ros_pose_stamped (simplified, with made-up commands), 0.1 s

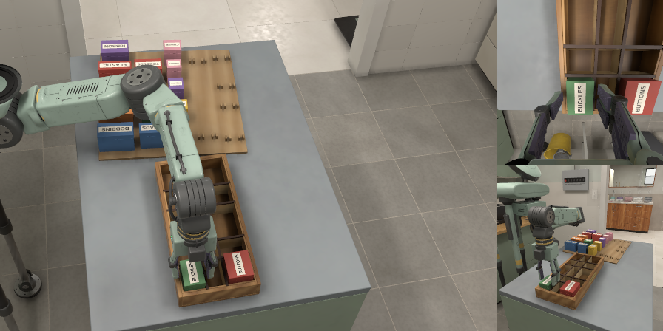R 600 -441 959, 0 0 -100, 100 0 0, 58. Base. Camera 462 -1129 2136, 21 61 -76, 97 -23 8
pose: {position: {x: 0.6004, y: -0.4405, z: 0.9587}, orientation: {x: -0.706, y: -0.708, z: 0.001, w: 0.001}}
gripper: {position: 0.0584}
base: {forward: 0.0000, left: 0.0000, turn_left: 0.000}

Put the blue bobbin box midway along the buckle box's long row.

pose: {position: {x: 0.5953, y: -0.4222, z: 0.9839}, orientation: {x: -0.684, y: -0.730, z: 0.001, w: 0.001}}
gripper: {position: 0.0591}
base: {forward: 0.0000, left: 0.0001, turn_left: 0.000}
